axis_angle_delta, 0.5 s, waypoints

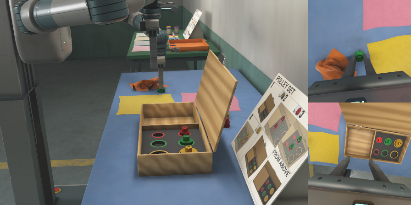R 500 -220 1079, 0 0 -100, 0 -100 0, 75. L 536 280 837, 0 0 -100, 0 -100 0, 29. Base. Camera 495 -1523 1379, 0 94 -33, 100 -1 -4

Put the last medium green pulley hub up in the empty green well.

right position: 0.0 0.0 0.0
left position: 0.0 0.0 0.0; rotation: 0.89 -0.45 0.01 0.2; gripper: 1.5
base: 0.0 0.0 0.0
